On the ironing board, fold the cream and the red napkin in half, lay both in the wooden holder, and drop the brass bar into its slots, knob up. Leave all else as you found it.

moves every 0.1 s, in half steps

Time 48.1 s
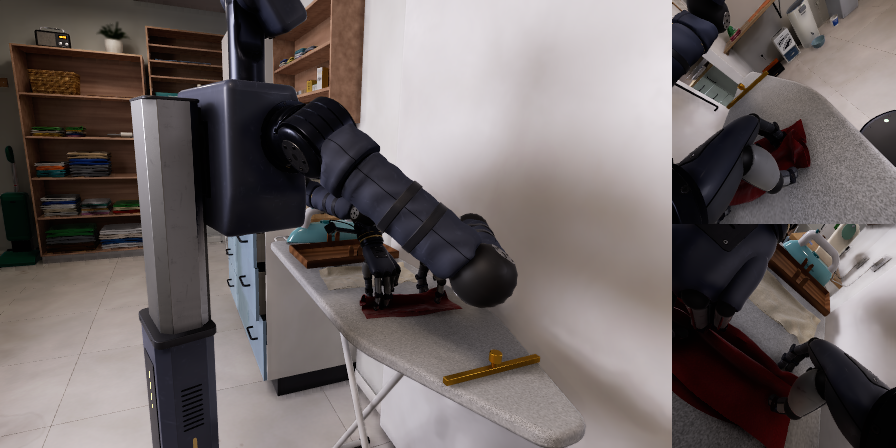C512 R567594487500600501463499593043t516518624i523574625m506576625r490540560l479540554e559545390 L529595474500600498462502593031t515477624i523431625m506431625r490459559l478460554e475539561

Rr499501501l500500501 Lr500500503
R498502501r500500502 L499500503
R498492501t499499500i500502500m500501500l500500502 L499490503t500502500i500499500m500498500r500500502l500500502
R500476500500500500500t500497500i500505500m500504500r500499503l500500503 L500474500t500504500i500494500m500494500r500500502
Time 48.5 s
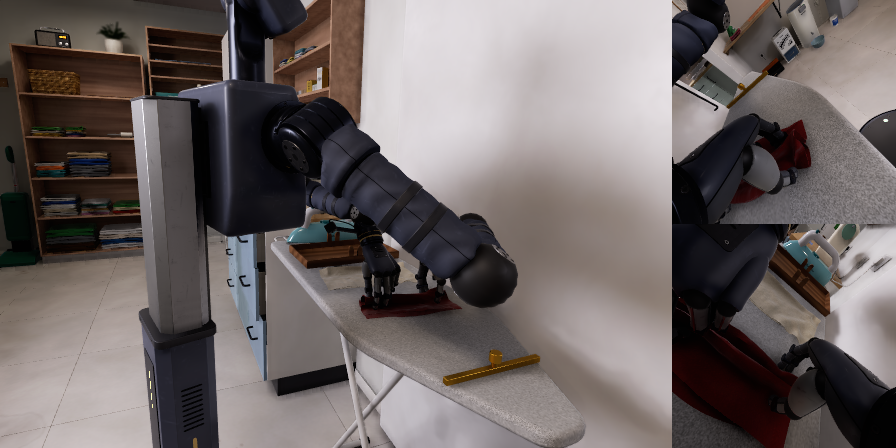C512 R566594488500600500462499593041t515517624i523573625m506575625r490541561l478540555e559545390 L529594474500600499462501593030t515477624i524432625m506432625r490459563l479461557e475539561

R503456501t500496500i500507500m500506500r500498503 L499456498503500501500t500505500i500492500m500491500r500500502l500500502
R504442502r500499503 L496442498i500493500r500500502l500500502e517464508
R508432505r500500502l500500501 L491430496
R510430505l500500501 L488430496r500501501
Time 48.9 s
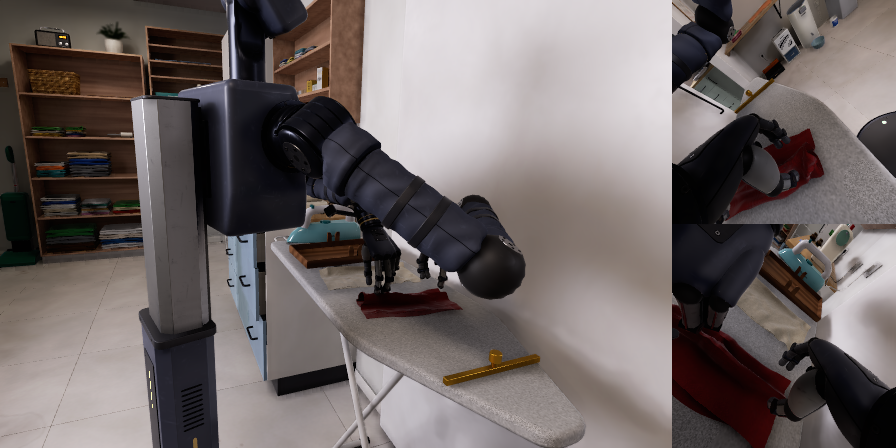C512 R567582488500600501463499593051t515514624i523580625m506580625r490539564l478540558e562541390 L528582474500600500462500593043t515482624i524424625m506424625r490459565l479461559e477532563

R510442505498500501500r500501501 L488442496
R508458502 L492458498
R504478502r500500501l501499501 L494480499
L499494498
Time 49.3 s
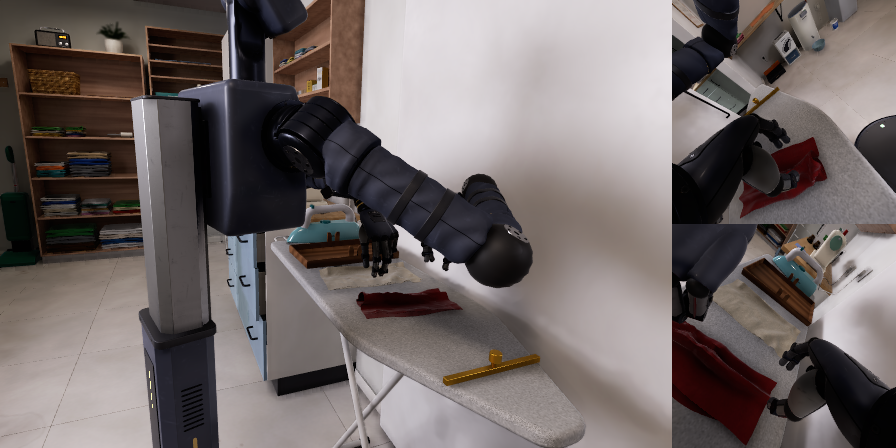C512 R569572489500600500463500593052t515514624i523580625m506581625r490540566l478540559e565538392 L526572473500600500462500593044t515482624i524424625m506424625r490460566l479461559e478528564

hold
hold
R497502488t500495500i500505500m500505500 L496500509503502501500t500505500i500495500m500495500
R494502471499500498500t500486500i500514500m500513500 L493500519t500514500i500487500m500487500
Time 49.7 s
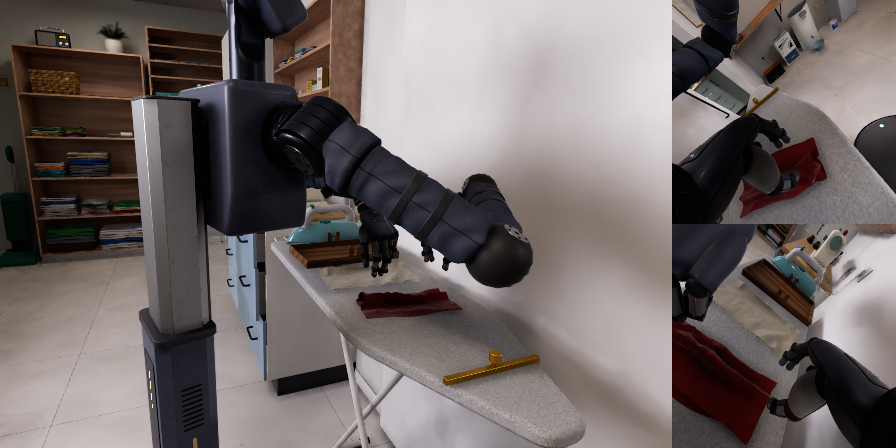C512 R569572489500600500463500593052t515513624i523580625m506581625r490540566l479539559e564538391 L526572473500600500462500593044t515482624i524424625m506423625r490460566l479461559e478527564

R490504450496498498500t500479500i500521500m500521500 L488502529506500501500t500522500i500479500m500479500
R486504433t500481499i500519499m500520500 L482502539507500503500t500523500i500479500m500476500
R484506422497498499500t500487498m500513500 L479500549509500504500t500517499
R482506419496498498500i500505499 L480500551509500504500t500509499i500494499m500491500
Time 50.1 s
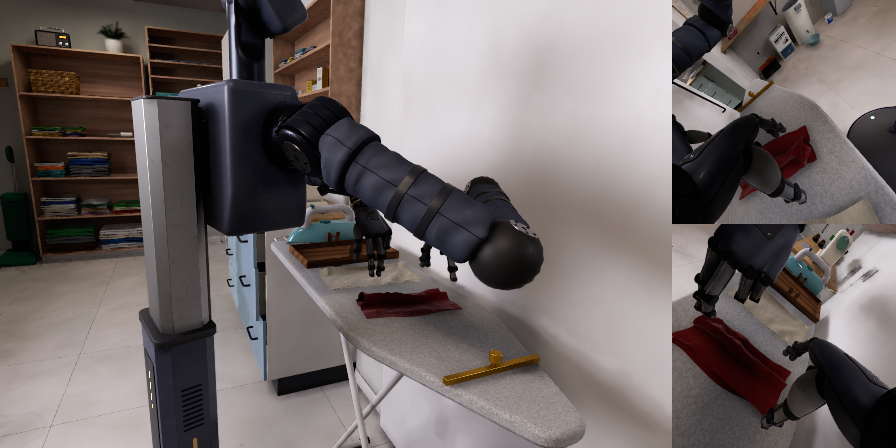C512 R567573474501600498462502592096t515491624i523603625m506604625r490540566l479539559e561533378 L523573482498600506463494593096t515509624i524398626m506397625r490460566l479461559e473525569

R476508425496498498500 L482504547509502504500i500496499
R468512435496496500500 L485508540509502504500
R454518449496496500500 L490512525507500503500
R441522462497496499500 L494516513504500502500
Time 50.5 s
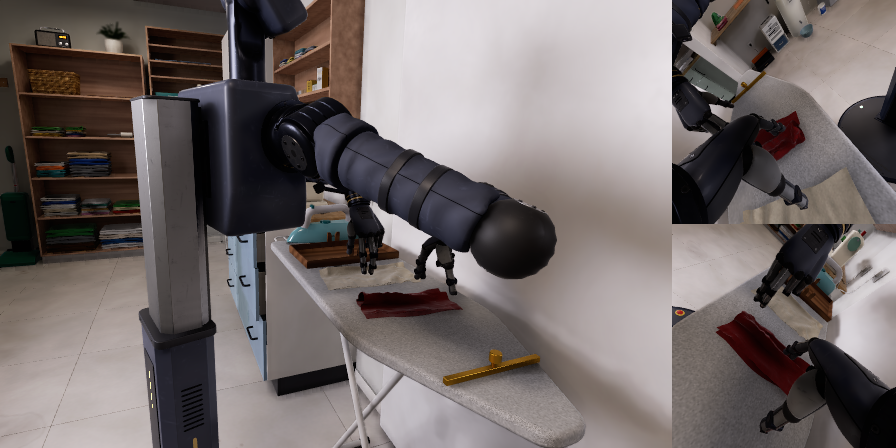C512 R560576460502600495459505591096t515488623i523605624m506605625r490540566l479539559e556524364 L519574491496599511464488592096t515512623i524396625m506394625r490460566l479461559e469523573

R430526471497494499500 L498518504504500502500
R424528477498494501500 L500520500
R426528480500494500500 L501520497503500501500
R434524482 L501518497
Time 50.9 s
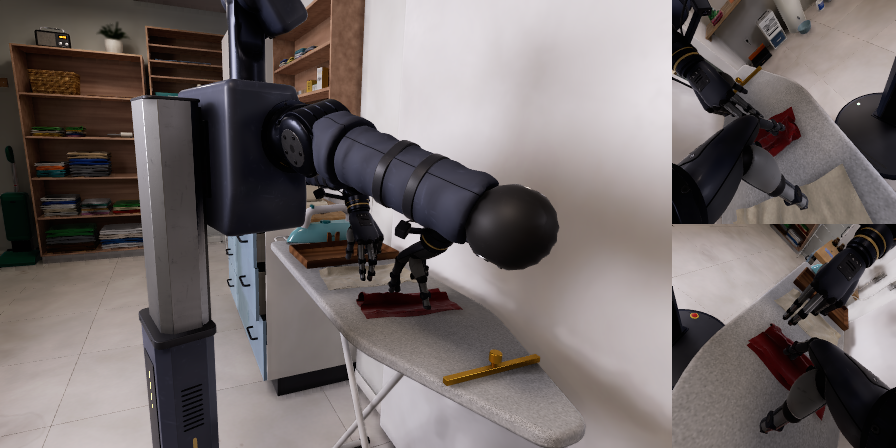C512 R544582453503600494455507589096t515488623i523605624m506605625r490540566l479539559e552519358 L519578491494599514464485592096t515512623i524396625m506394625r490460566l479461559e469525572

R449518487498498501500 L502514499
R466512491498498501500 L500510500502500499500
R483506496
hold
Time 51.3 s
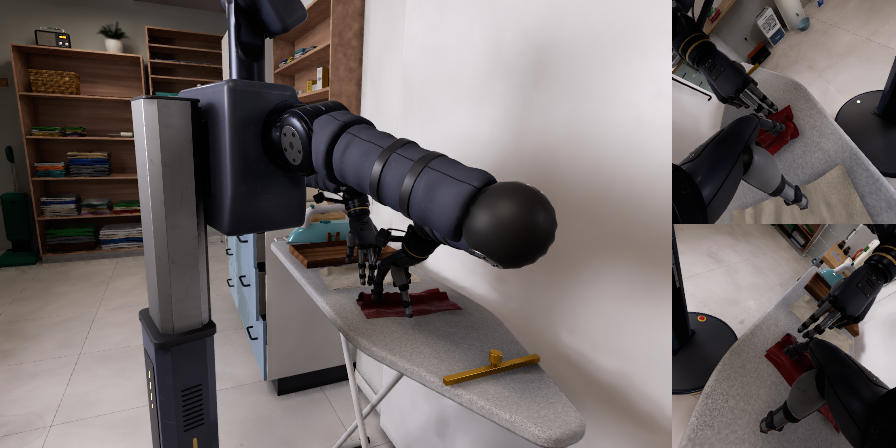C512 R536585451503600494454507589096t515488623i523605624m506605625r490540566l479539559e551519357 L519581491495599515464484592096t515512623i524396625m506394625r490460566l479461559e469526572

R500500500
hold
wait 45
R499514503 L503506498498500501500
R500528507 L508512497497500499500
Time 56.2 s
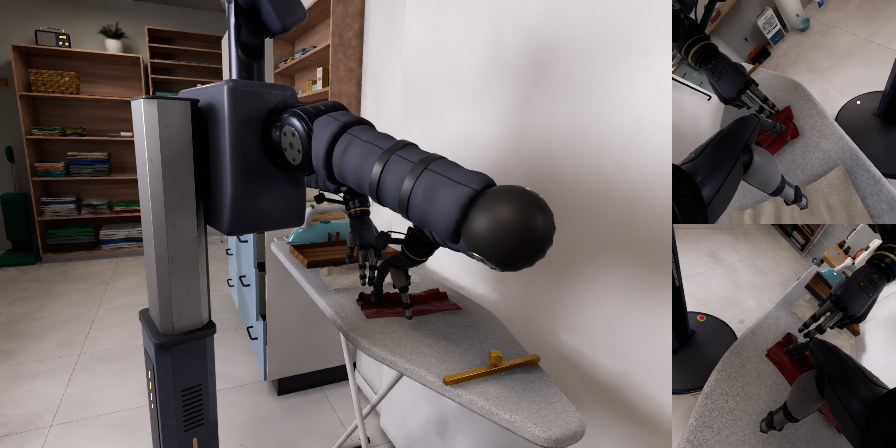C512 R536586451503600494454507589096t515488623i523605624m506605625r490540566l479539559e551520357 L519581491494599514464485592096t515512623i524396625m506394625r490460566l479461559e469526571

R499532506 L507514496497500499500
R498532501 L503514493
R498526501 L501516494
R500518500 L500518496
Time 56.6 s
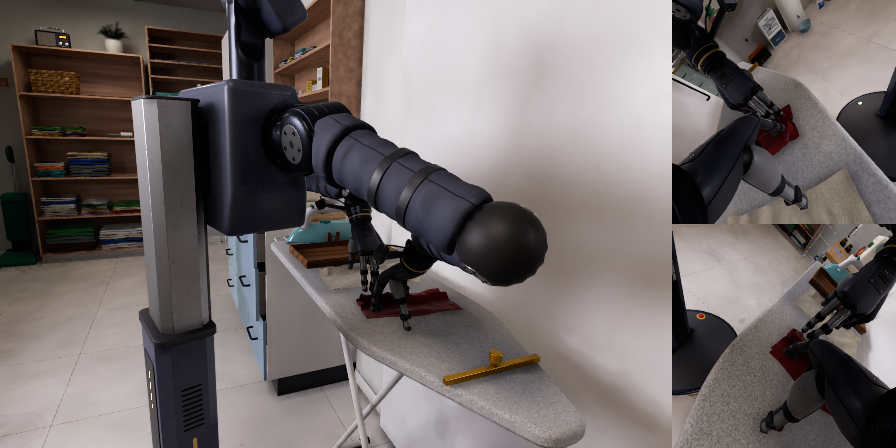C512 R536593452503600494454507589096t515488623i523605624m506605625r490540566l479539559e550524358 L520585490495599513464486592096t515512623i524396625m506394625r490460566l479461559e470528570

L500522500e499506498
R499506498 L499524506e496504500
L497524511
L497524511
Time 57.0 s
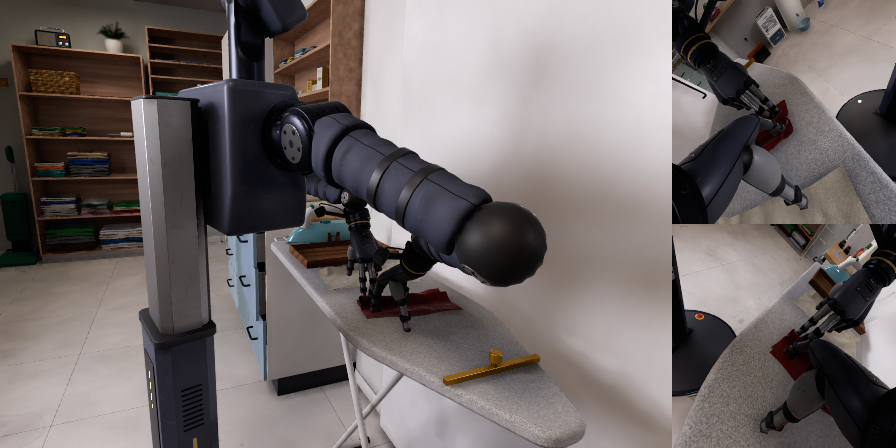C512 R536593452503600495454506589096t515488623i523605624m506605625r490540566l479539559e550525358 L520589491495599513464486592096t515512623i524396625m506394625r490460566l479461559e468530570

Rm500501500 L496520509
L496514509
R501504497m500502500 L497508511
Rm500502501 L497502511
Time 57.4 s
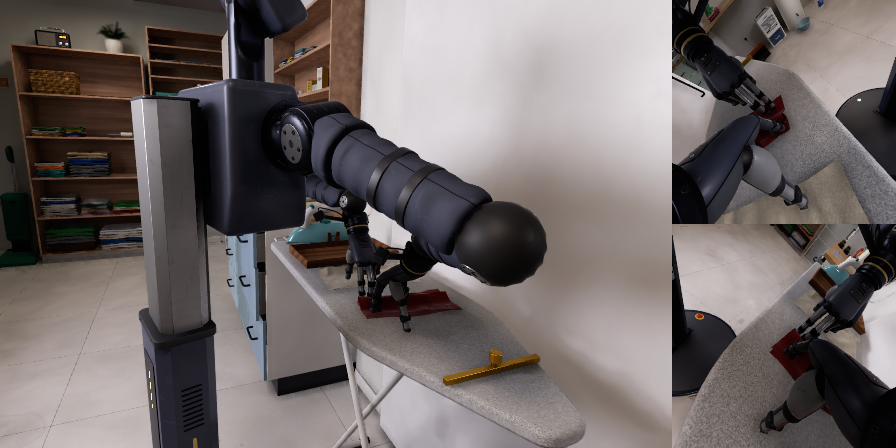C512 R536594452503600495454506589096t515488623i523605624m506605625r490540566l479539559e550524358 L519592493495599513464486592096t515512623i524395625m507393625r490460566l479461559e466531571

Rm500502501 L495502515
L495502518
L495502518
L495502518m500503501
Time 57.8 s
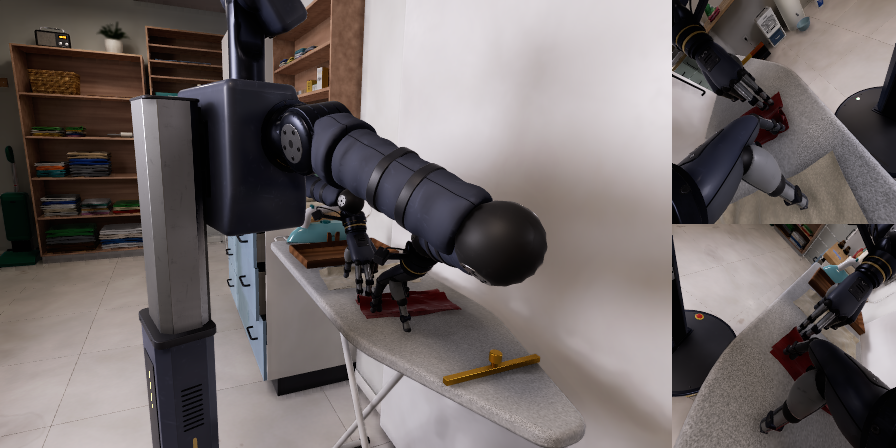C512 R536593452503600495454506589096t515488623i523605624m506605625r490540566l479539559e550524358 L518593495495599513464487592096t515512623i524395625m506392625r490460566l479461559e464530573

L493502516m500504501
L495500515
Rm500503500 L497502511m500505501
L499502506
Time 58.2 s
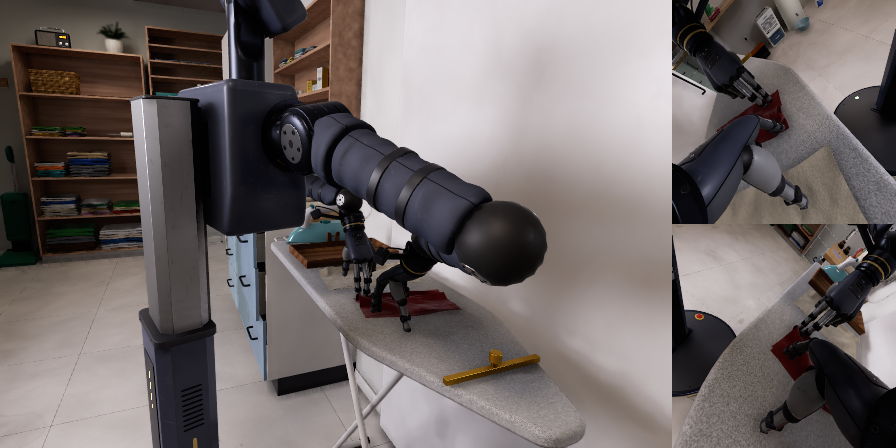C512 R536593452503600495454506589096t515488623i523605624m506606625r490540566l479539559e550524358 L517592498495599512464487592096t515512623i524395625m506392625r490460566l479461559e461530574

Lm500506501
hold
hold
Lm500507501
hold
Rm500501501
hold
Lm500507501
hold
hold
Rm500500501
Rm500499500
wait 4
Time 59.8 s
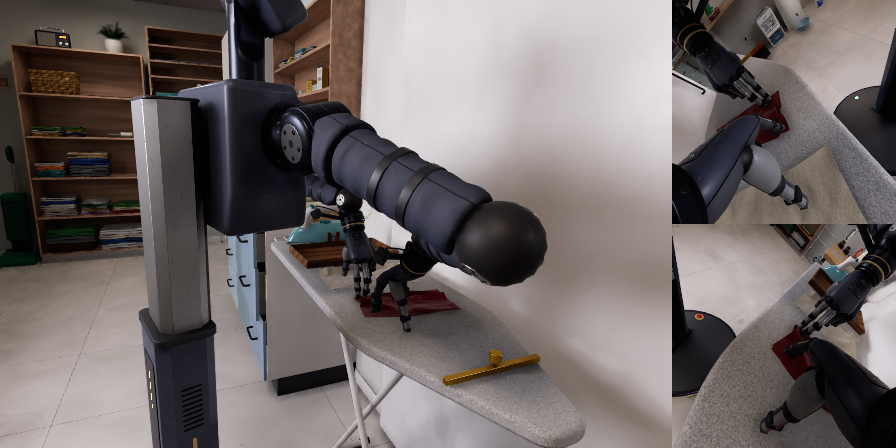C512 R536593452503600495454506589096t515488623i523605624m506607625r490540566l479539559e550524358 L517592498495599513464487592096t515512623i524395625m506395625r490460566l479461559e461530574

hold
hold
hold
Rm500498500 Lm500505501
hold
Lm500504501
Rm500498501
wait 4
Rm500498501 Lm500504501
hold
Rm501497501
hold
Lm500503501
hold
Rm500497501
Rm500497502
hold
hold
hold
R501506497
hold
Rm500497500
Lm500503500
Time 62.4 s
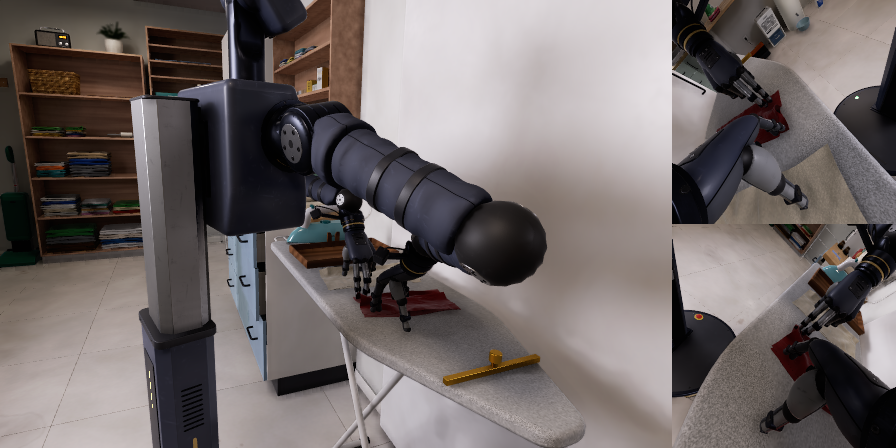C512 R536593452503600495454505589096t515488623i523605624m506606625r490540566l479539559e550524358 L517592498495599512464487592096t515512623i524396625m506395626r490460566l479461559e461530574

hold
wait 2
L499502503m500503501
L498502508
Rm500498501 L496502512m500503501
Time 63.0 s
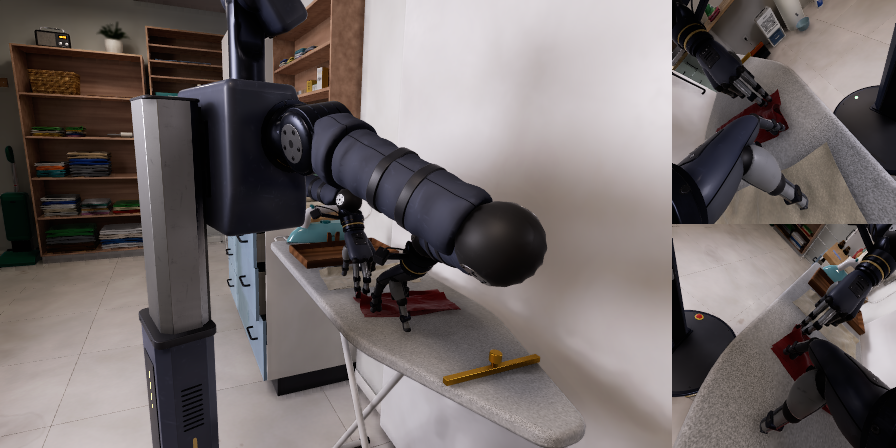C512 R536593452503600495454505589096t515488623i523605624m506606625r490540566l479539559e550524358 L516592499495599513464487592096t515512623i524396625m506393625r490460566l479461559e461530574

L495502515
L497502514
L497500511
L499494506
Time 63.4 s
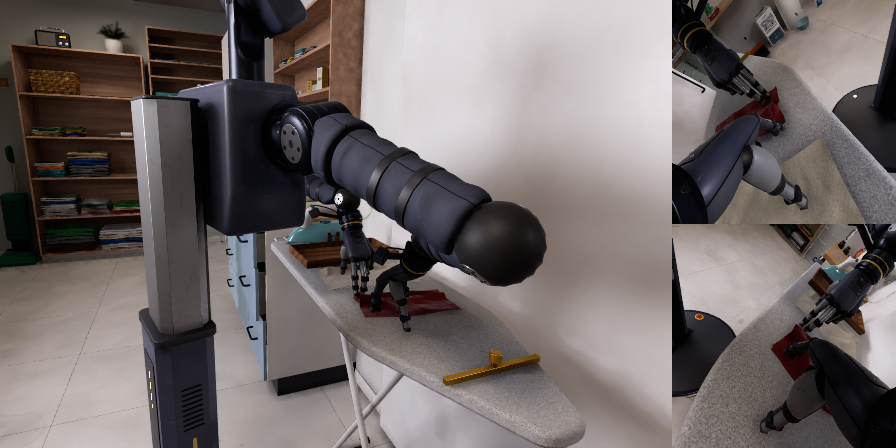C512 R536593453503600495454505589096t515488623i523605624m506606625r490540566l479539559e550524358 L515592502495599513464486592096t515512623i524396625m506396626r490460566l479461559e459529576

R501504497 L499486503m500501500
R501496497 L501472502m500498500
R501488497 L501464502
R499488498 L498474501
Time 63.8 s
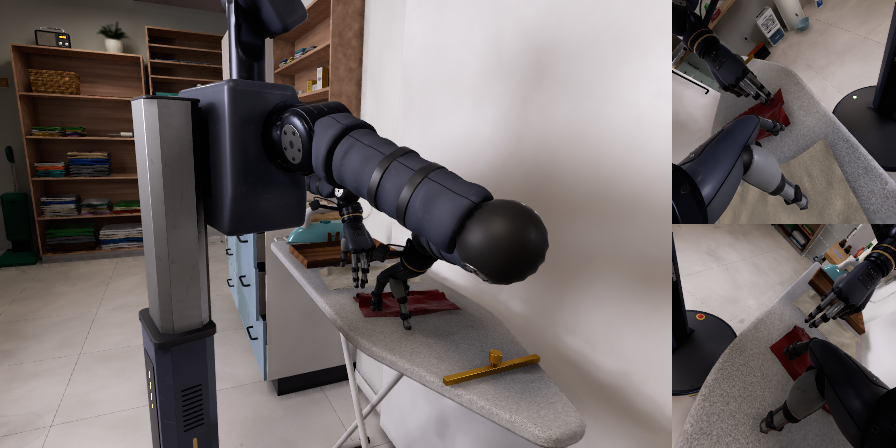C512 R536592452503600494454507589096t515488623i523605624m506604626r490540566l479539559e550524358 L516586502495599513464486592096t515512623i524396625m506395626r490460566l479461559e459526577

Rm500501499 Lm500499499
R500498500m500502499
hold
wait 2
R501498502t500502501i500499501m500499500 L500498500i500501500m500502500
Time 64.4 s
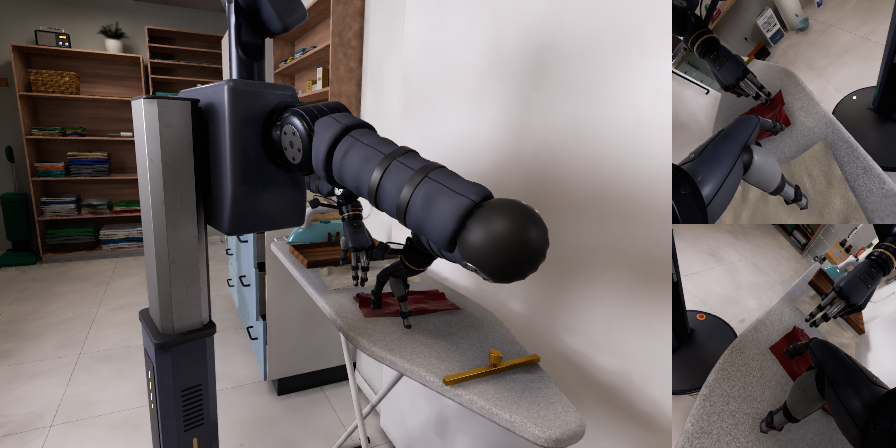C512 R536591452503600494454507589096t515488623i523605624m506606625r490540566l479539559e550524358 L515586502495599513464486592096t515512623i524396625m506394625r490460566l479461559e458526577

R507488503t500514501i500487501m500490500 L499486498497500499500t500491501i500509500m500510500
R514472508503500501500t500517501i500485501m500488500 L498474497496500498500t500489501i500512500m500513500
R525454517m500488500 L497456495493500497500t500488501m500513501
R535442530504500502500t500511500i500490500m500488500 L493444493492500498500t500488500i500510499m500513500
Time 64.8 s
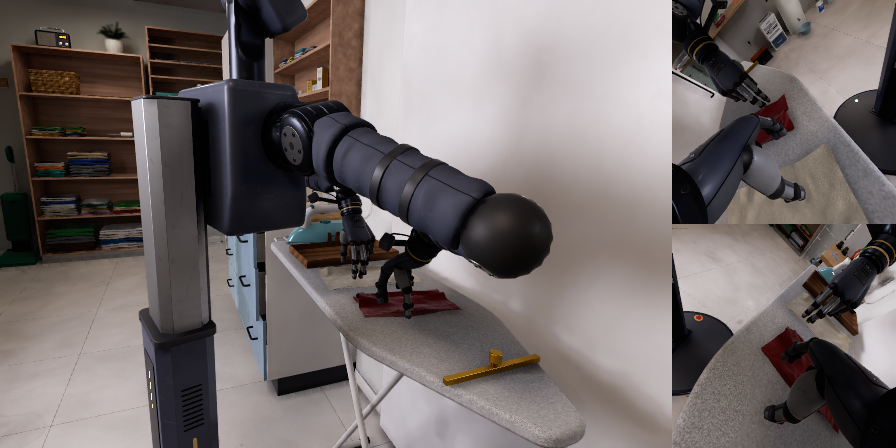C512 R538587453503600495454506589077t515502624i523592626m506596625r490540566l479539559e552522359 L515582501496599511464488592082t515503624i524407625m506405625r490460566l479461559e458524578

R545444545504502502500t500507500i500488500m500488500 L494450494492500498500t500488500i500513500m500512500
R553454559504504502500t500508500i500489500m500488500 L497464495493500497500t500488500i500512501m500512500e495482508
R558464570503506501500i500496500m500495500e533546564 L498474494493500497500t500495500i500506500m500505500
R561470575503506501500t500504500i500498500m500495500e537542574 L498482494494500499500t500496500i500503500m500504500
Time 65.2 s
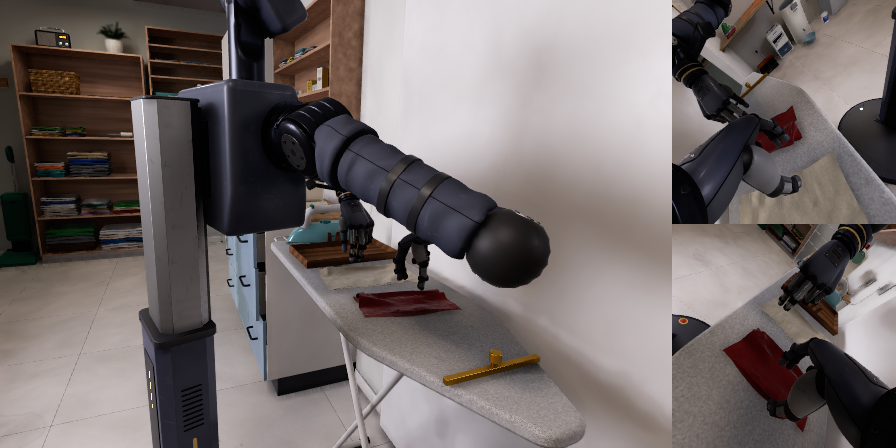C512 R550575467501600498457503590053t515512624i523580626m506581625r490540566l479539559e557529369 L514571499498600505463495593053t515488625i524420626m506420625r490460566l479461559e456520580

R562472577503506501500t500501500i500498500m500499500 L500484496t500497500
R562472577503508501500t500509499i500494499m500495499r500501498l500500499 L500484496496500498500t500497500
R560474576t500502500i500498500m500499500r500501500l501500500 L498484494494500499500t500496500i500503500m500503500
R554476570502506499500t500509499i500496499m500495499r500500498l500500499 L498484494t500499500i500501500m501500500
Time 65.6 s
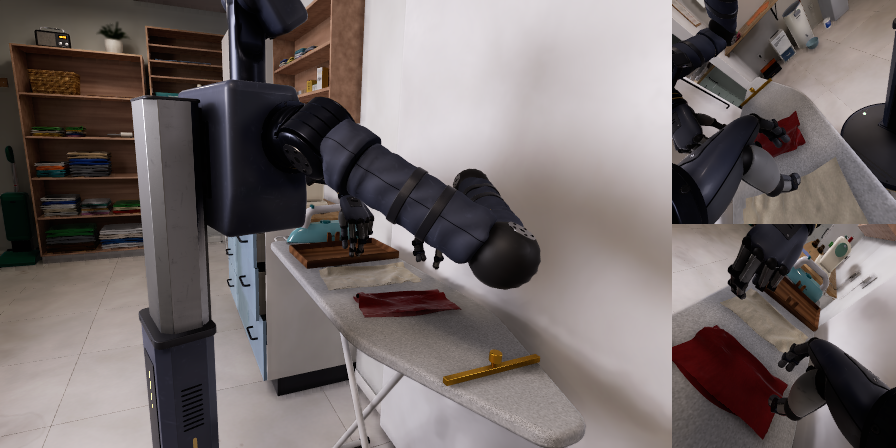C512 R563569484500600499461501592043t515518624i523576625m506578625r490540565l479539559e564536387 L514568498499600501463498593048t515485625i524422625m506422625r490460566l479461559e456520580

R540482553502506499500t500497500i500503500m500501500r500500501l500500501 L500488496497500499500i500499500m500499500
R527488532 L499494498i500499500
R514494515t500495501m500502501 Li500499500
L499498498
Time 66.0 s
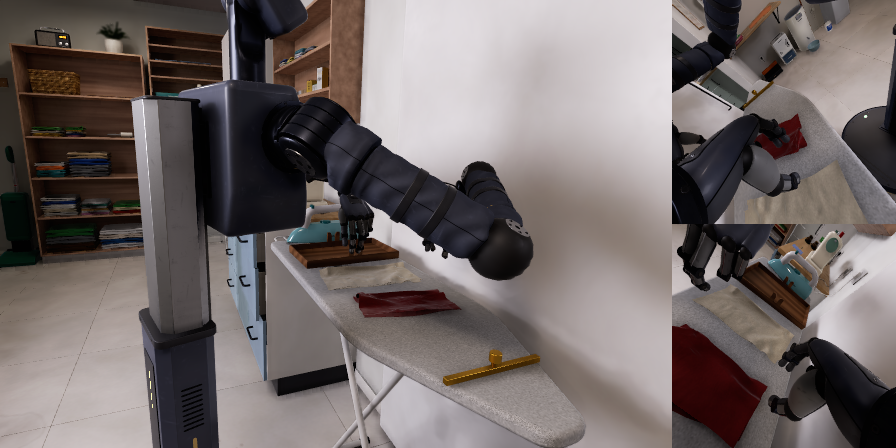C512 R570566492500600500463500593047t515516624i523578625m506578625r490540566l479539560e567537396 L514566498500600500463500593048t515485625i524422625m506421625r490460566l479461559e456519580

hold
hold
hold
B500500505
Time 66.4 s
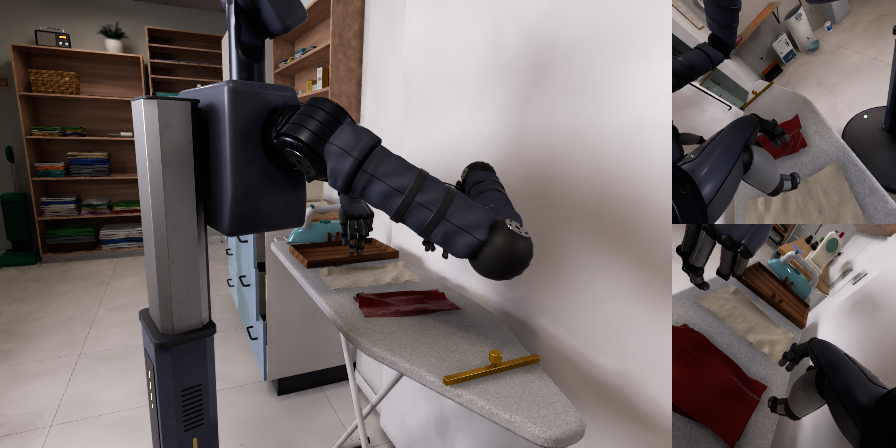C512 R570566492500600500463500593048t515515625i523578625m506578625r490540566l479539560e567537396 L514566498500600500463500593049t515485625i524422625m506421625r490460566l479461559e456519580

B500500519
R498500501 B500500537
R496500505 L498500504 B500500550
B500500554
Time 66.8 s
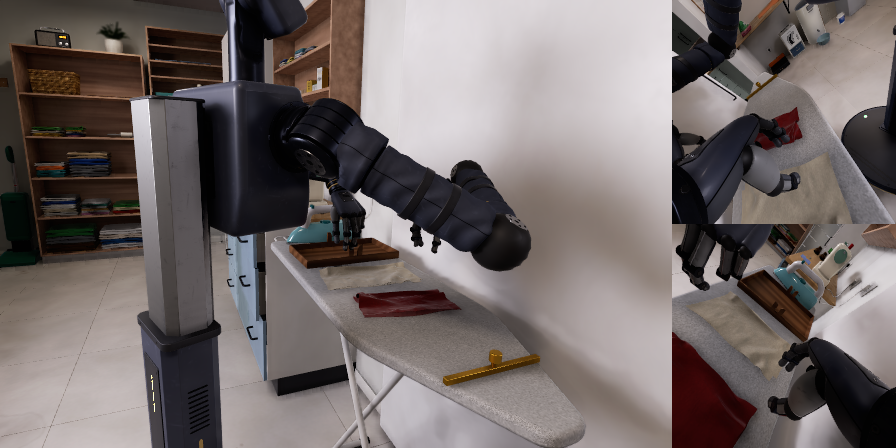C512 R565566504500600500454500589048t515515625i523578625m506578625r490540566l479539560e571537408 L509566503500600500455499589049t515485625i524422625m506421625r490460566l479461559e443519580

R498498504 B500500547
B500500531
R504500495 B500500512
hold
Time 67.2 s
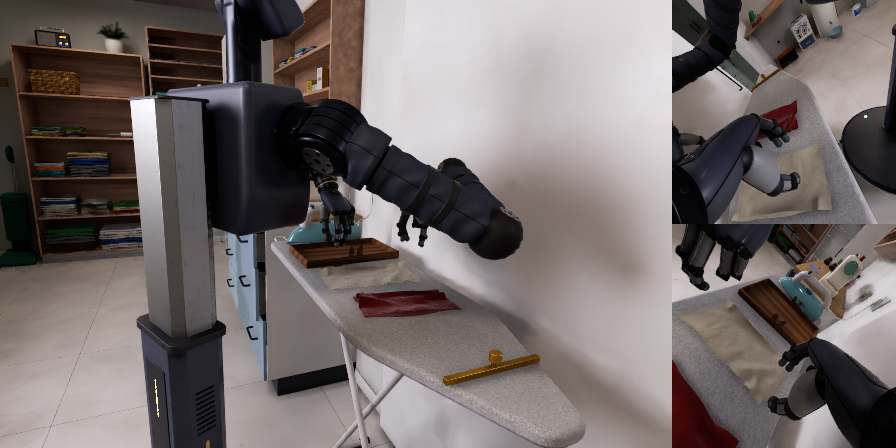C512 R558566516501600500445501584048t515515625i523578625m506578625r490540566l479539560e575537421 L503566510500600500446500584049t515485625i524422625m506421625r490460566l479461559e430519579

L502500496
R499500498
hold
hold
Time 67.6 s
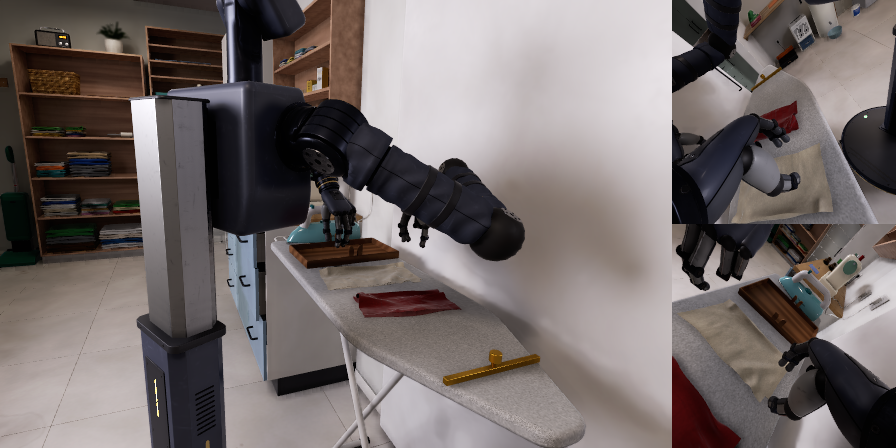C512 R559566515500600500446500584048t515515625i523578625m506578625r490540566l479539560e575537420 L503566509500600500446500584049t515485625i524422625m506421625r490460566l479461559e430519579

R500500500
hold
hold
hold
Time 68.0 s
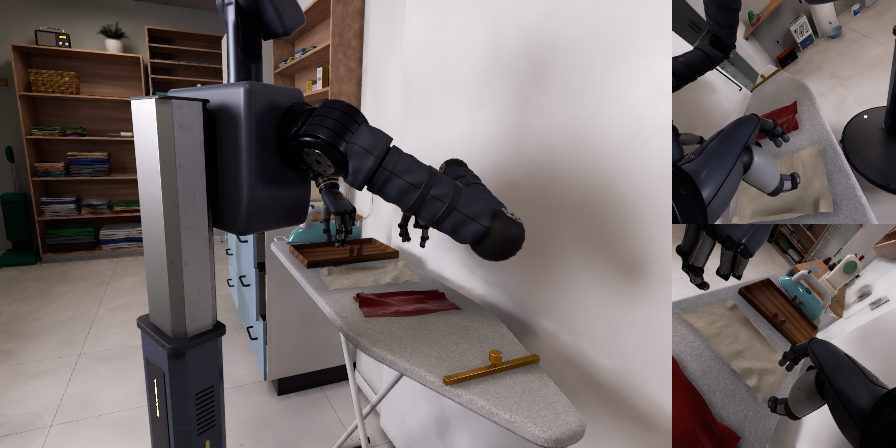C512 R559566515500600500446500584048t515515625i523578625m506578625r490540566l479539560e575537420 L503566509500600500446500584049t515485625i524422625m506421625r490460566l479461559e430519579

R496504512500502500500 L497504507500502500500
R494510528500506500500 L495510515500504500500
R492520548500508500500 L492520529500508500500
R488526567500512500500 L491528541500512500500
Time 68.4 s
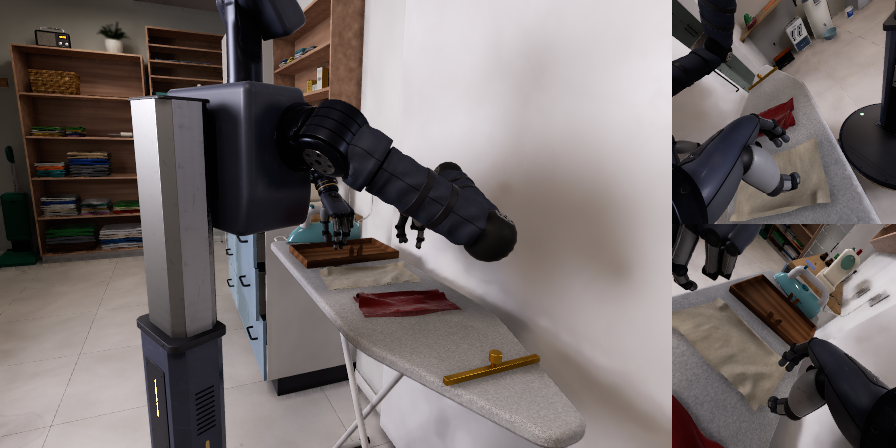C512 R557569523500600500450500586048t515515625i523578625m506578625r490540566l479539560e574539425 L502569514500600500450500587049t515485625i524422625m506421625r490460566l479461559e428520579

R485532581500516500500 L489532550500516500500
R483536586500516500500 L487536551500516500500
R485540581500514500500 L487540546500514500500
R487544570502512499500 L490544540500512500500
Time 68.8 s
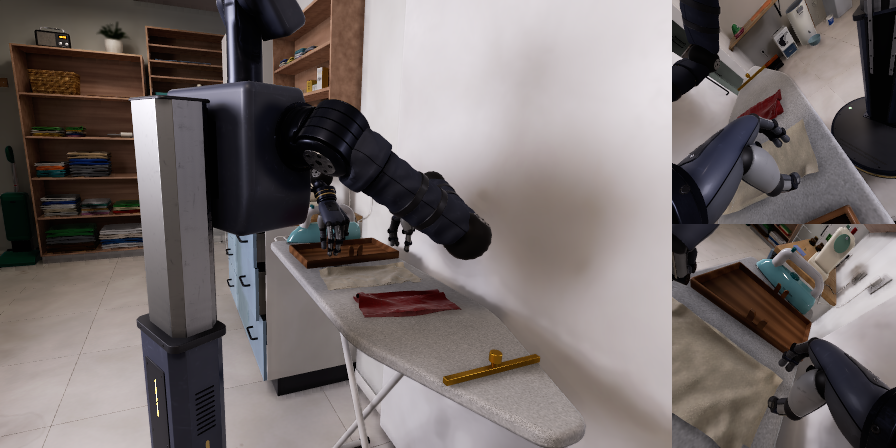C512 R554578541500600499460501592048t515515625i523578625m506578625r490540566l479539560e569544441 L499578524500600500460500592049t515485625i524422625m506421625r490460566l479461559e421522579

R490548551502508499500 L493546530500508500500
R494546535502506499500 L494546520500506500500
R497536521 L496536512
R497524511 L499524506
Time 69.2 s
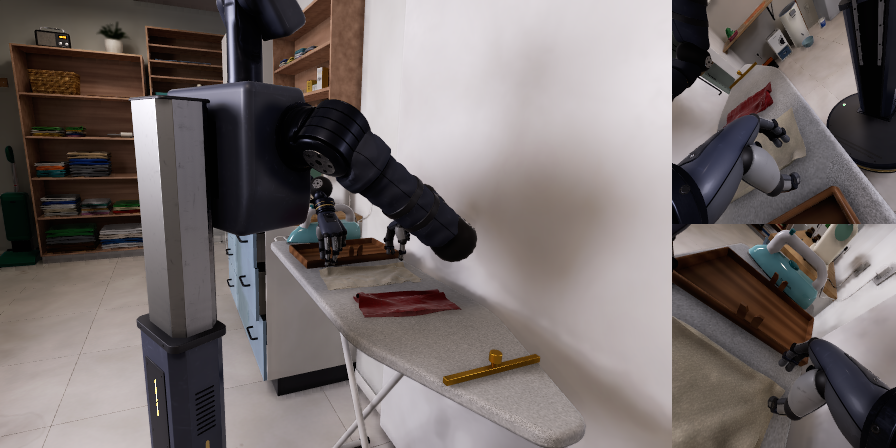C512 R552586548500600500463500593048t515515625i523578625m506578625r490540566l479539560e565547448 L498586528500600500464500593049t515485625i524422625m506421625r490460566l479461559e419526578

R500512504 L499512503
hold
hold
hold
R496516500t500506500i500495501m500495500 L501518502t500495500i500505500m500505500
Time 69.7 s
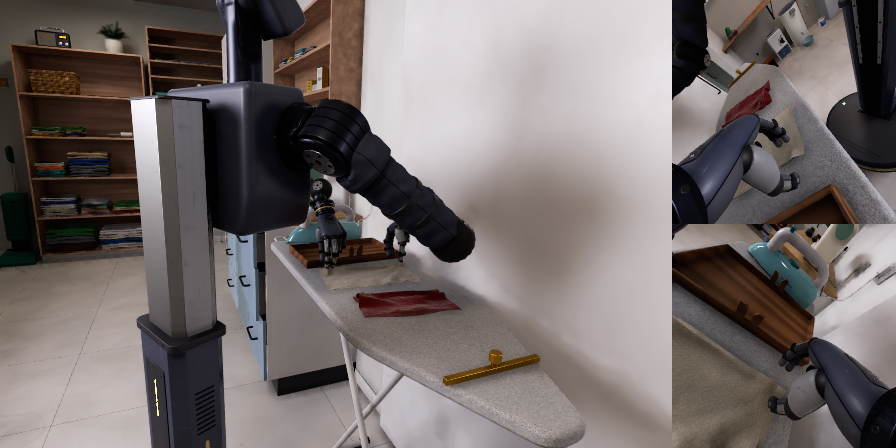C512 R552587548500600500463500593048t515515625i523578625m506578625r490540566l479539560e564548448 L498587528500600500464500593049t515485625i524422625m506421625r490460566l479461559e419527578

R493532500 L502534503
R496532500t500506500i500495500m500495500 L501534502t500495500i500505500m500505500e505508497
R500524500t500505500i500493500m500495500 L502524499t500495500i500505500m500505500
R502514492t500505500i500493500m500495500 L504514488t500496500i500505500m500505500
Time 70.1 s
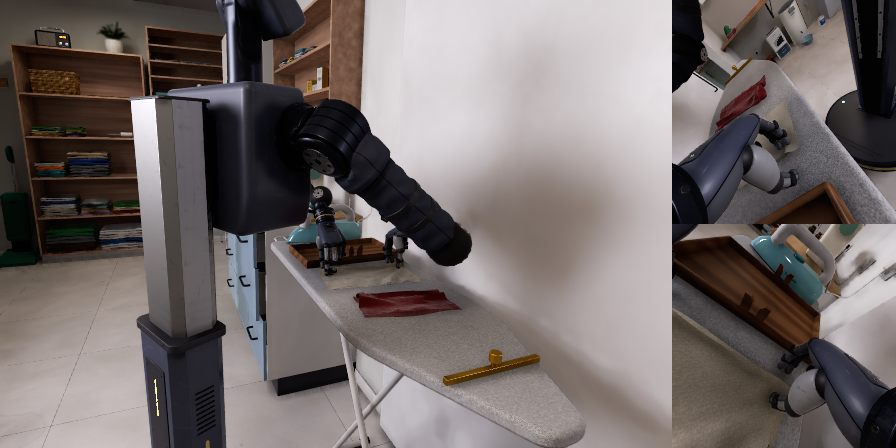C512 R551594548500600500463500593036t515522625i523572626m506572625r490540566l479539560e563550448 L498594529500600500463500593037t515480625i524428625m506427625r490460566l479461559e420529577

R505506482t500505500m500495500 L507506474t500496500i500505500m500505500
R508504479t500505500i500493500m500495500 L510504468t500495500i500504500m500505500
R508504479t500504500i500493500m500495500 L512502466i500504500m500505500
R507504481t500503500i500493500m500495500 L511502472t500494499i500503500m500505500
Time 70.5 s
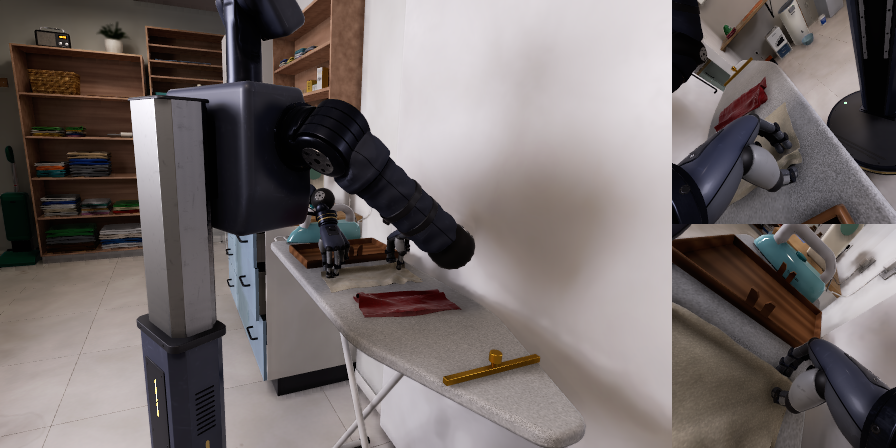C512 R553594545500600500463500593020t515530624i523564626m506566626r490540566l479539560e563550444 L501594523500600500463500593026t515476625i524435625m506434625r490460566l479461559e424531576

R508504486t500503500i500493499m500495500 L506502480t500494499i500503500m500505500
R505504490t500503500i500492499m500495500 L503502486i500503501m500504501
R504504491t500503500i500493499m500494499 L502502492t500496500i500502501m500504500
R502502492t500502501i500495500m500494500 L503502493i500502501m500504501
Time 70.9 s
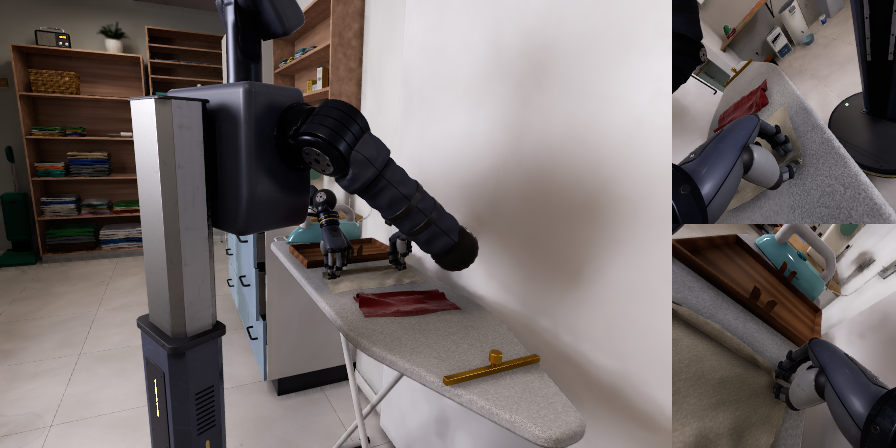C512 R554594542500600500463500593008t515535624i524556625m506560625r490540566l479539560e564550442 L502595520500600500463500593014t515470624i523441625m506441625r490460566l479461559e426531576

R503502493t500502501i500495500m500495500 L503502493t500497500i501503500m500505500
R505502492t500502501i500495500m500495500 L503502493t500496500i501503500
R504504491t500503500i500494499m500495500 L503502493t500496500i501503500m500505500
Rt500504500i500494499m500495500 L501502494t500496500i500503501m500504500
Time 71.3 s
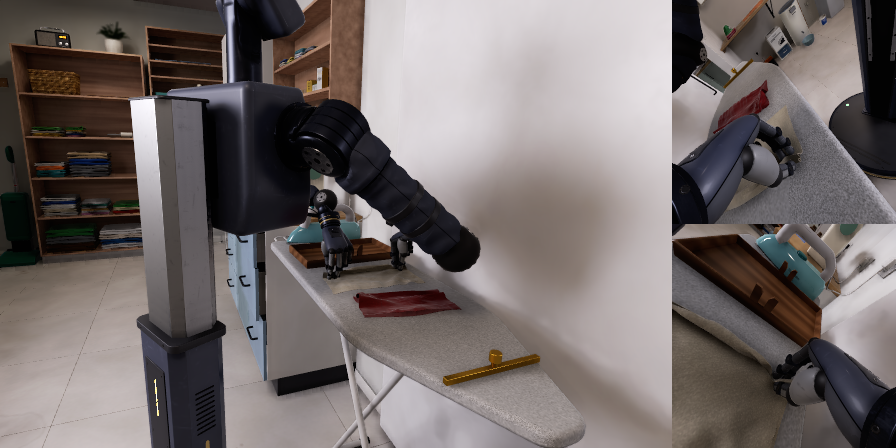C512 R554594541500600500463500593000t515539624i524552626m506554626r490540566l479539560e565550440 L502595519500600500463500593006t515467624i524446625m506446625r490460566l479461559e427532575

Rt500505500m500494500 Lt500495500i500503501m500504500
Rt500505500m500494499 Lt500494500i500504500m500505500
Rt500506498i498495498m500496498 Lt500494500i500505499
Rt501516494i496491496m499492495r500500498l500500498 Lt500493499m500504500
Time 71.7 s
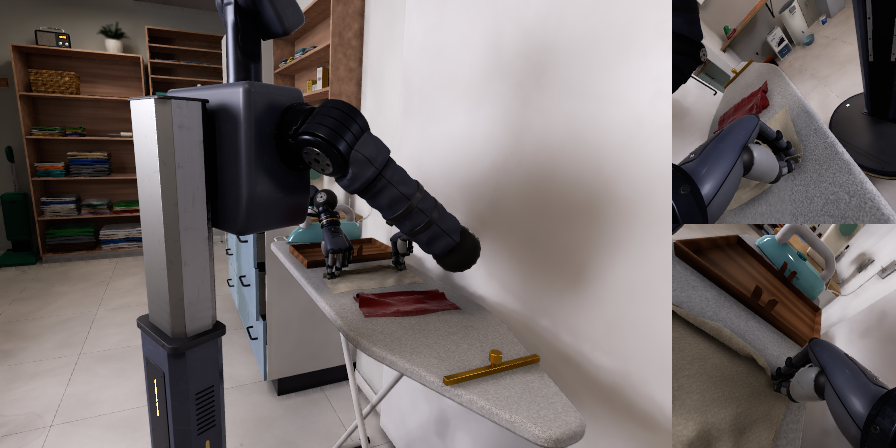C512 R554594541500600500463500593000t515539626i525550625m507551627r490540566l479539560e565550440 L502594518500600500463500593000t515465625i524450625m506451626r490460566l479461559e427532575

Rt502524490i495488495m498488493r500500497 Lt501492498i499502500m500503499
R503504498t503527489i495487495m498487493l501500497 Lt502483494i497506498m499507496r500499498l500500498
R503504498r500500497l501501497 Lt503474490i496510495m499511493r500500497
Rr500500497 Lt503472489i496512495m499512493l501500497
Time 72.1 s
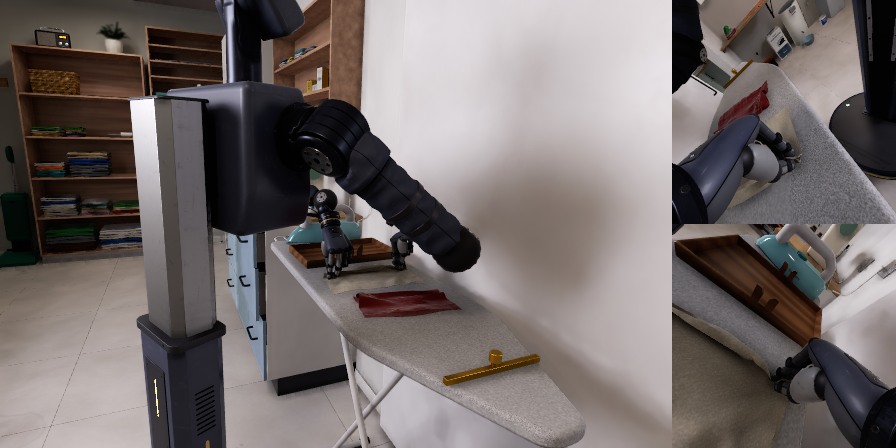C512 R554594541500600500463500593000t515540625i525549625m506550626r490540563l479539557e565550440 L502594518500600500463500593000t515464625i523450625m505452625r490460564l478461558e427532575

Rl500500498 Lr500500497
Rr500500497l500500498 Lr500500497l501499498
Rl500500498 Ll501499498
R502502499r500501497l500501498 L500500500r500500497l500500498
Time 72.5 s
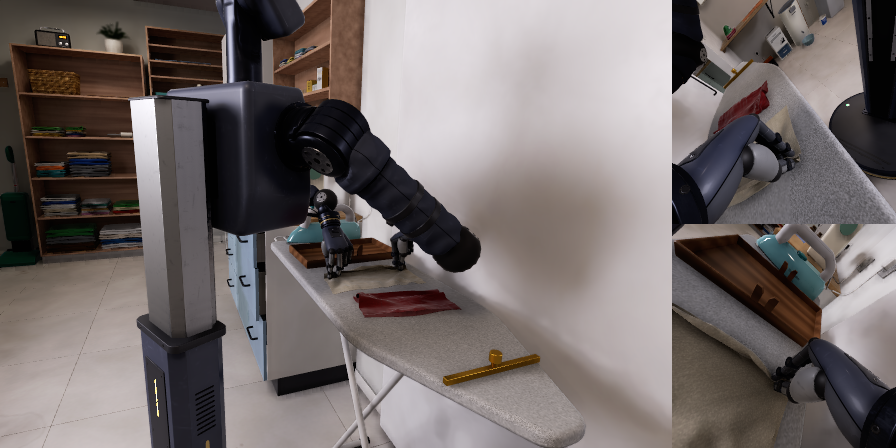C512 R554594541500600500463500593000t515540625i525549625m507550626r490540559l479540554e565550440 L502594518500600500463500593000t515463625i522450626m504453625r490460561l479460555e427532575

R502490499t502525489l500501498 L500488500500498500500t503475490l500500498
R502474499500498500500t502524490i495488495r499501498l500501498 L500474500500496500500m501509495r500499497l500500498
R503466501500496500500m498488493r499501498 L497464499500496500500t503476490l500499498
R501466502500496500500m498489494l500501499 L496466498l500499498
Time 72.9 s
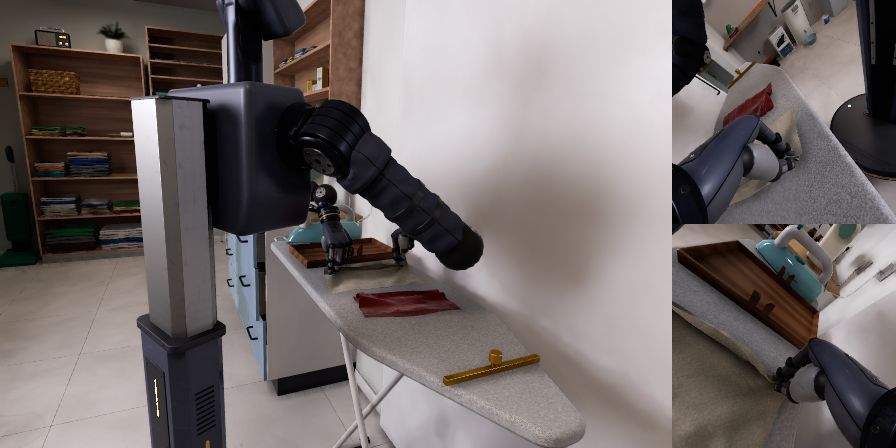C512 R555590540500600500462500592000t514540625i523549625m506550626r490541557l478541552e566549440 L502590518500600500462500592000t517463625i522449626m508452625r491459558l479460553e426530576

R501478502r500501499l500501499 L497480499500498500500r499499498
Rr500502499 Ll500499499
L500500500r499499499
Rt502524490 Lr500498499
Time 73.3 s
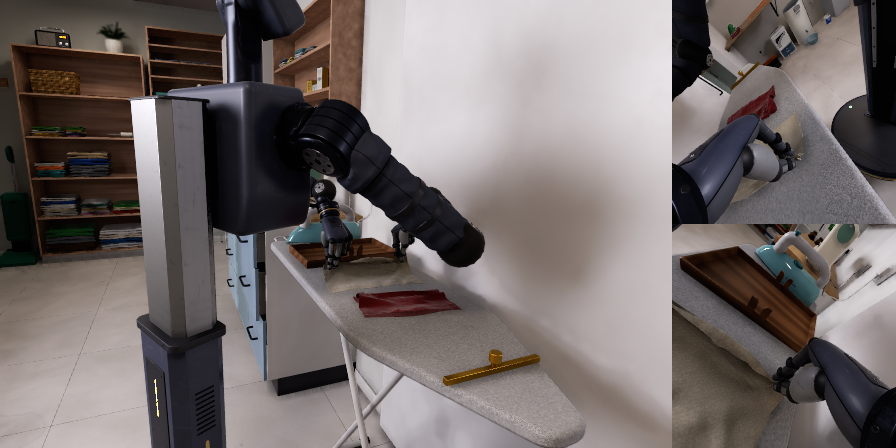C512 R555587541500600500461500592000t516539625i523549625m509550626r490543556l478542551e566548441 L502587518500600500461500592000t517463625i522449626m508452625r490458556l478458551e426529577

hold
hold
hold
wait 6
R500496500 L500496500
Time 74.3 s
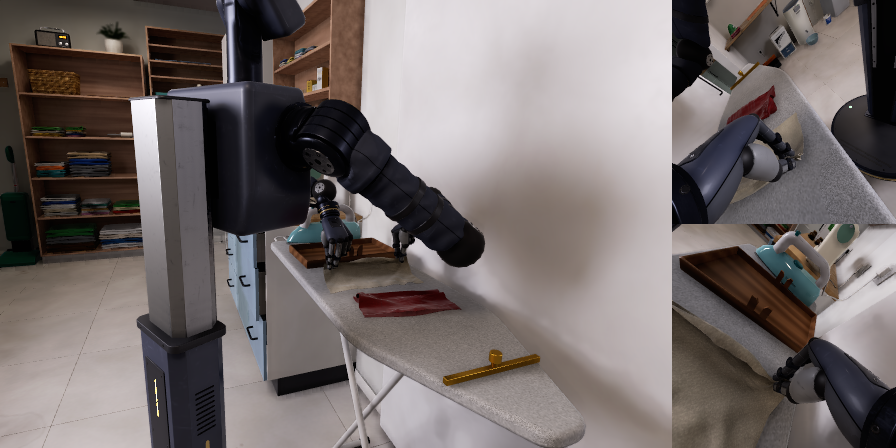C512 R555587541500600500461500592000t516539625i523549625m508550626r490543556l478542551e566548441 L502587518500600500461500592000t517463625i522449626m508452625r490457556l478458551e426529577

R500484500 L500484500
R500468500 L500468500501500502500
R500442500503500501500 L498444501504500502500e507466512
R499420503506500501500 L499420503506500501500e510452515
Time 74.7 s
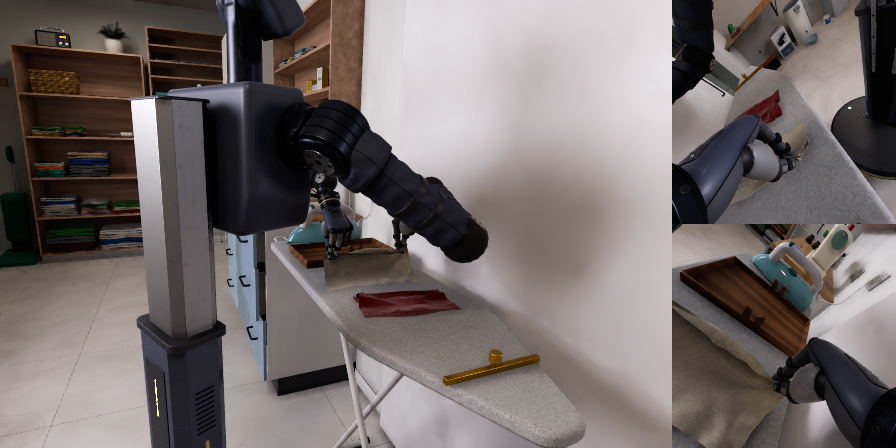C512 R555577541500600502461498592000t516539625i523549625m508550626r490543556l478542551e568545441 L502577518499600502461498592000t517463625i522449626m508452625r490457556l478458551e427525578

R500406512507498503500 L499406510506500501500e509448514
R500402523507498503500 L500402519507498503500e506446513
R500408533507498503500 L499410529508498505500e505446511
R500422538508498505500 L500422533508500505500
